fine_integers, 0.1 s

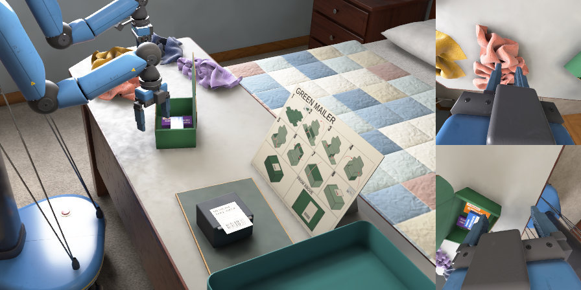R 472 -124 148, 0 -1 -100, -76 -65 0, 94. L 447 381 147, 0 -1 -100, 26 -97 0, 30. Base. Camera 476 -1542 1022, 12 82 -57, 99 -14 1
47220,-12379,14844,28495,-13136,66,9381,44707,38084,14678,31101,4041,-52,3022,0,0,0

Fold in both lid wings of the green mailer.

47209,-12500,14831,28505,-13140,57,9381,44680,37945,14759,31114,4044,-30,3021,116,863,-218
